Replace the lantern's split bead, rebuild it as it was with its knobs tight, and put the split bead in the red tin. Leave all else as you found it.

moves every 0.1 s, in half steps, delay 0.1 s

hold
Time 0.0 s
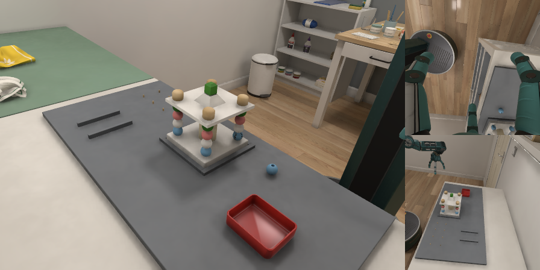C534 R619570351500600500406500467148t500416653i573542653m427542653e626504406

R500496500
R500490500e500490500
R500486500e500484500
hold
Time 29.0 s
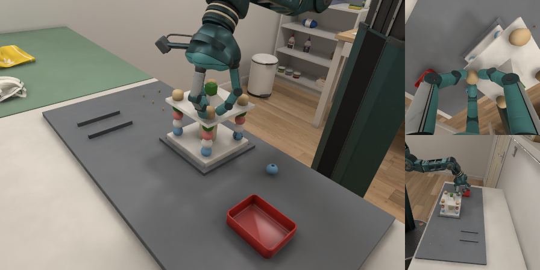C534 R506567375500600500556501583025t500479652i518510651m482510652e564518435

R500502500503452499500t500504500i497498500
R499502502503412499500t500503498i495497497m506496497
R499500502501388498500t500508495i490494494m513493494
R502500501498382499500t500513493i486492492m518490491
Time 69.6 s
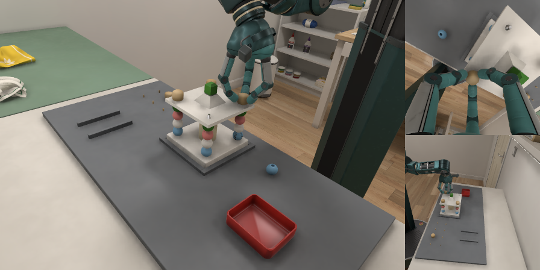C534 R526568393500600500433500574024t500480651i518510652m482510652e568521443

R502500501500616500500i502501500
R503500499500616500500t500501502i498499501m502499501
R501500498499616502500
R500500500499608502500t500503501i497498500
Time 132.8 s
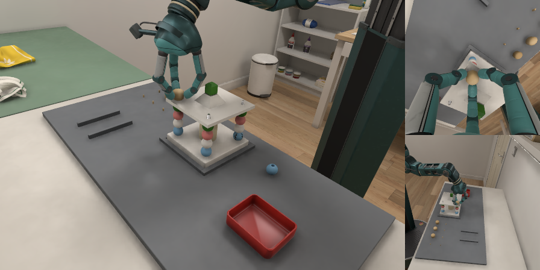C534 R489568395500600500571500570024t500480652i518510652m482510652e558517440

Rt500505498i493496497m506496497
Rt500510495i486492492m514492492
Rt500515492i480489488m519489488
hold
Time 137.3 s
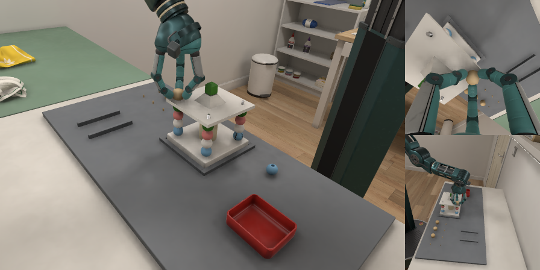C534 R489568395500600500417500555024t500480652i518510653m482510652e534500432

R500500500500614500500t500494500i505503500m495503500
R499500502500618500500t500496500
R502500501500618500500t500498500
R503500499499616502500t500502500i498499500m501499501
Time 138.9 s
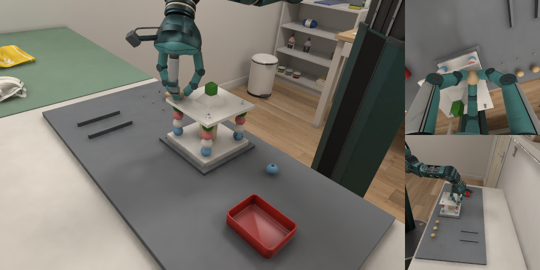C534 R489568395500600501504499600020t500482652i516509652m485509652e550513439

R497500501499382497500
R498498499499384497500t500511495i485491492m515491492
R500498500499406497500t500504498i494497497m506497497
R500498500501434498500t500499500i501500500m499500500
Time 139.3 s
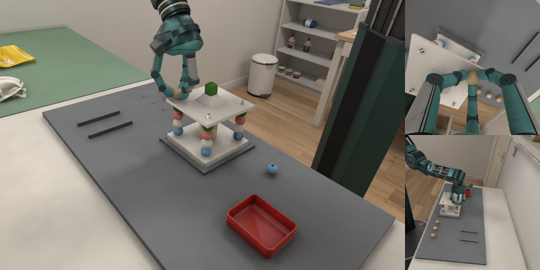C534 R489568395500600500429499570020t500482652i516509652m485509652e537503434

R500498500500464500500t500499500
R500500500500486500500t500498500i501501500m499501500
R500500500t500498500i502501500m499501500
Rt500495500i505503500m495503500
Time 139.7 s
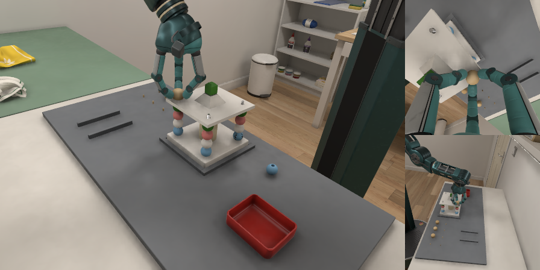C534 R489568395500600500410500545024t500480652i518510652m483510653e532498431

Rt500495500m494504499
Rm495503500
R500500500500516500500i502501500m498501500
R500500500500536500500
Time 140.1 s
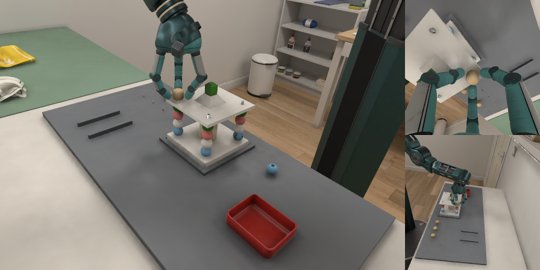C534 R489568395500600500411500545035t500474652i522513652m477513652e532498430

R501500503500568500500
R501500503500596500500
R502500501500612500500
R502500501500616500500
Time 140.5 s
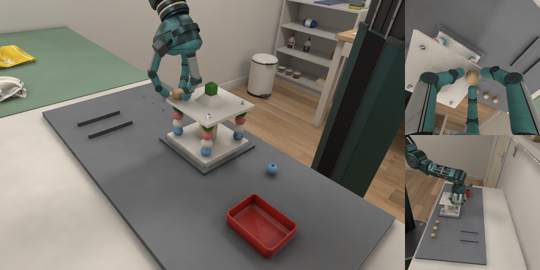C534 R489568395500600501438500579036t500474652i523513652m477513652e539505435

R502500501500618500500
R503500499500618500500i499499500m501499500
R501500498499616502500t500506500i494497500m506497500
R501500498499614502500t500503501i498499500m501499500
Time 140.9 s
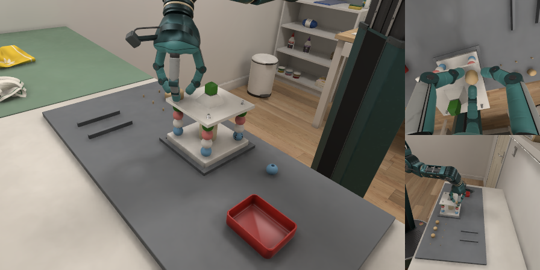C534 R489568395501600501517499598036t500474652i523513652m477513652e552514440

R501500498499586502500t500505498i493496497m507496497
R501500498499548502500t500502500i498499500m503499500
R500500500500512500500t500504501i497498501m503498501
R500502500500490500500t500502501i503502501m497502501
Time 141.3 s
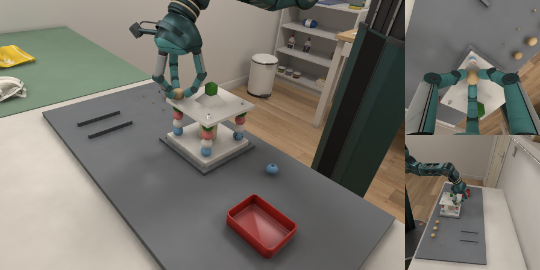C534 R489568395500600500570500571024t500479651i517510651m482510651e559517440

R500502500501452498500t500500499i499500500m501499500
R502502501501412498500t500505497i491495496m510494495
R501500503501388498500t500512494i484491492m516491492
R499500502500382500500t500516493i481489489m519489489
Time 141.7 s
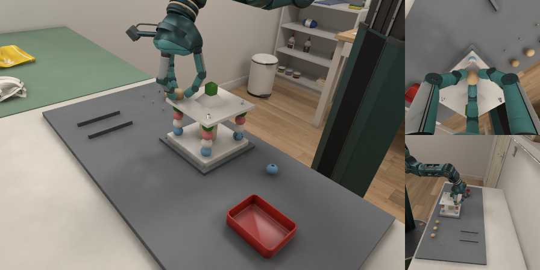C534 R489568395501600501545499589023t500480652i517510652m483510652e556516440

R498498499500382500500t500515493m516490490
R498498499498382499500m516491491
R498498499498382499500
R498498499500384500500t500512495i484491491m513492493
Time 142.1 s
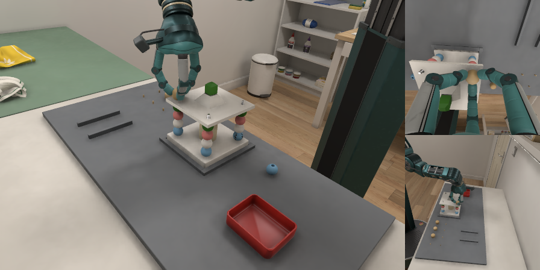C534 R489568395500600501464499593019t500481651i516509652m485508651e544509437

R498498499500406500500t500505498i493496497m506497497
R500498500500434500500t500499500i501500500m499500500
R500498500500478500500
R500500500500520500500t500498500i501501500m499501500
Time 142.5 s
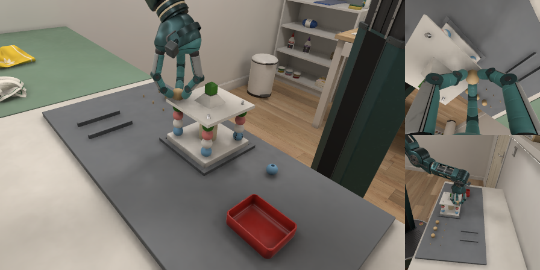C534 R489568395500600500414500551022t500480652i517510652m485509651e533499431

R500500500500564500500t500498500i501501500m499501500
R500500500500596500500t500496500i504502500m496502500
R500500500500614500500t500495500i504502500m495503500
R502500501500618500500i504502500m495503501
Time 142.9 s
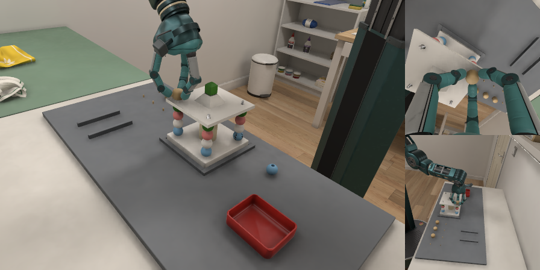C534 R489568395500600501438500578027t500477652i519511652m482510651e538505435

R502500501500618500500
R502500501500618500500t500501500i499500500m500500501
R503500499499616502500t500507500i496498500m503498500
R501502498499614502500t500509500m504498500
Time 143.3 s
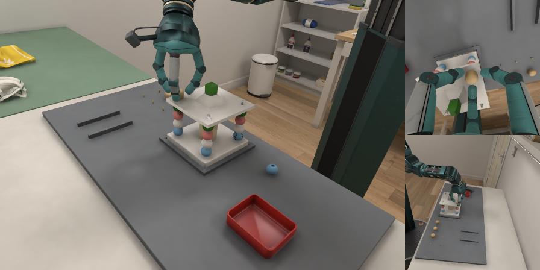C534 R489568395501600501518499598035t500474652i523513652m478513652e551514440

R501500498499586502500t500504500i496498500m504498500
R501500498499548502500t500498500i496498500m504498500
R500500500500512500500i496498500m504498500
R499502502500490500500t500502499i498499499m502499499
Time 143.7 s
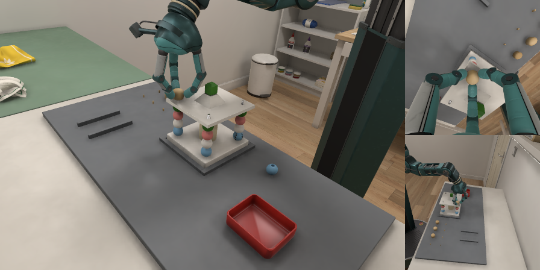C534 R489567395500600500570500571025t500479652i518510652m482510652e559517440

R501502503501452498500t500510497i491495495m509495495
R502502501501412498500t500516494i484491491m516491491
R500500500501388498500t500517493i482490489m518489489
R500500500500382500500
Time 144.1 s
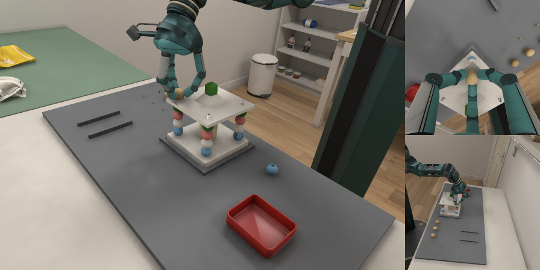C534 R489568395501600501545499589021t500480652i516509651m484509651e556516440

R500500500500382500500t500515493
R500500500500382500500
R500498500501382498500
R500498500501384498500t500512494i485492492m515491491
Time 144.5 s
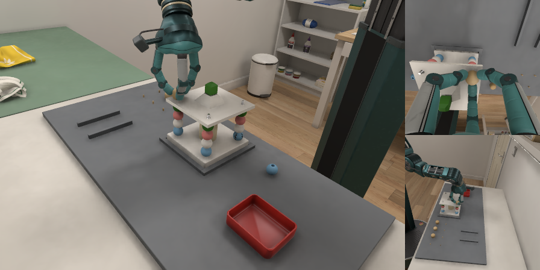C534 R489568395500600501464499593020t500481652i515509651m484509651e544509437

R502498501501404498500t500505498i494496497m507496497
R502498501500434500500t500499500i501500500m499500500
R502498501500478500500t500499500
R502500501500522500500t500498500i501501500m499501500
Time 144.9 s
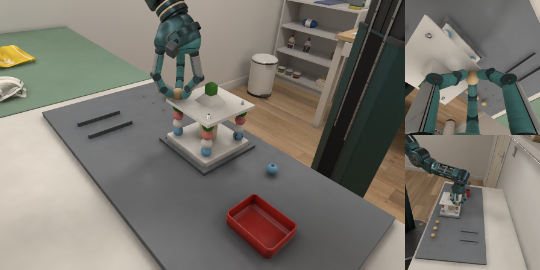C534 R489568395500600501413500550022t500480652i517510651m483510652e533499431

R499500502500566500500t500498500i501501500m499501500
R499500502500598500500t500496500i503502500m496502500
R500500500500614500500t500496500i505503500m496503500
R502500501499616502500t500496500m496502500
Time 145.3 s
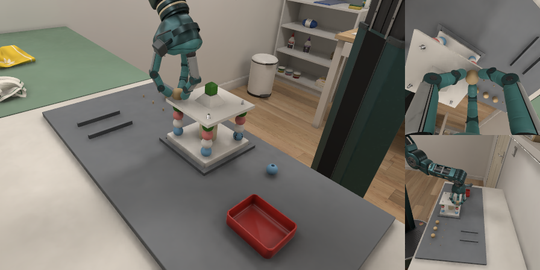C534 R489568395500600501438499579027t500477652i519511652m481511652e538505435

R502500501499616502500
R503500499500616500500t500501501i500500501m500500501
R501500498500618500500t500507501i494497501m503498501
R501500498499614502500t500504500i492495500
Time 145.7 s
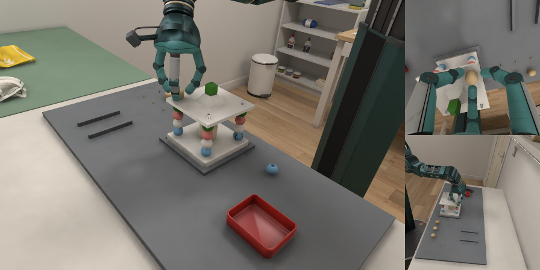C534 R489567395501600501517499599035t500474652i523513652m478513652e552514440

R501500498499586502500t500506500i495497500m505497500
R501500498499548502500t500501500i496498500m505497500
R501500498500520500500t500503499i496498498m504497498
Rt500507497i490494495m509495495
